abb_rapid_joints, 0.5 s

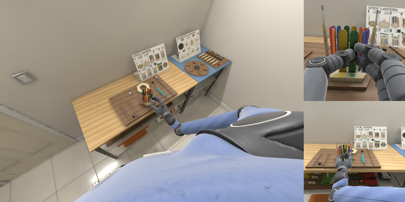R joints 19 52 -85 108 62 -9 128, 654 -227 104, 97 25 -2, 25 -97 0, 0, tips 0 -10 176, 15 9 178, -15 9 178. Torso joints 872. Base. Head -20 55. Camera 121 -32 896, 54 -19 -82, -34 -94 0
MoveAbsJ [18.7,52.1,-85.4,108.4,62.1,-8.9,127.8], vmax, fine, tool0;
g_MoveTo 0.0;
Set_thumb [0.0,-10.0,176.4];
Set_index [15.2,8.7,178.2];
Set_middle [-15.2,8.6,178.2];
Set_torso [871.8];
Set_base [0.0,0.0,0.0];
Set_head [-19.8,55.1];

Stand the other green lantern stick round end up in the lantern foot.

MoveAbsJ [18.7,52.2,-85.4,108.4,62.1,-9.0,127.8], vmax, fine, tool0;
g_MoveTo 4.2;
Set_thumb [0.0,-14.1,176.3];
Set_index [15.2,12.2,178.1];
Set_middle [-15.2,12.6,178.2];
Set_base [0.0,-0.1,0.0];
Set_head [-19.7,55.1];
